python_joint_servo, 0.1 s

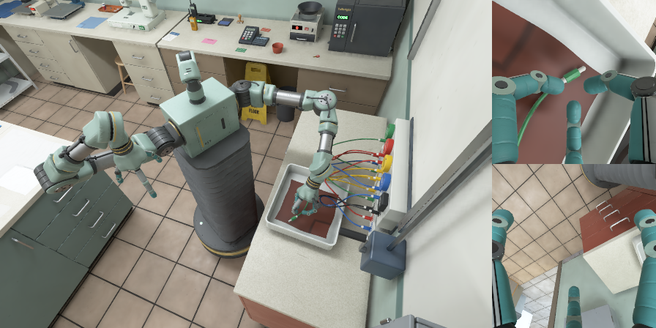R joints 162 69 -105 123 -110 163 116, 218 -345 441, 0 0 -100, 57 82 0, 142, tips 0 -82 147, 71 41 147, -71 41 147. L joints 94 37 -118 93 127 -46 143, 532 105 65, 5 -50 -86, -1 -86 50, 26, tips 0 21 133, 18 -11 132, -18 -11 132. Torso joints 437. Base. Camera 852 -349 1132, -51 33 -79, 63 77 -8
right.servo_j([2.832, 1.212, -1.835, 2.151, -1.921, 2.840, 2.027])
right.gripper.move(0.142)
right.move_thumb(0.000, -0.082, 0.147)
right.move_index(0.071, 0.041, 0.147)
right.move_middle(-0.071, 0.041, 0.147)
left.servo_j([1.642, 0.641, -2.056, 1.629, 2.210, -0.803, 2.497])
left.gripper.move(0.026)
left.move_thumb(0.000, 0.021, 0.133)
left.move_index(0.018, -0.011, 0.132)
left.move_middle(-0.018, -0.011, 0.132)
torso.move(0.437)
base.move(0.000, 0.000, 0.000)

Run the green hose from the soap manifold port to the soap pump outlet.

left.servo_j([1.588, 0.641, -2.051, 1.602, 2.220, -0.756, 2.509])
left.move_thumb(0.000, 0.021, 0.132)
left.move_middle(-0.019, -0.011, 0.132)
